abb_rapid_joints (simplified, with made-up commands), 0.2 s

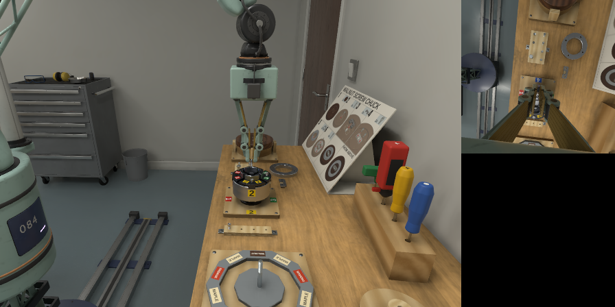R joints -10 34 107 0 39 -80, 755 121 123, 0 0 -100, 100 0 0, 6. Torso joints 153. Camera 730 -645 432, -4 93 -38, 100 5 0
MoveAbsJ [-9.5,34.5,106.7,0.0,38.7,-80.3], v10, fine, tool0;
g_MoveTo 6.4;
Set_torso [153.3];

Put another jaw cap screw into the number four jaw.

MoveAbsJ [-9.5,34.7,106.8,0.0,38.5,-80.3], v20, fine, tool0;
g_MoveTo 0.0;
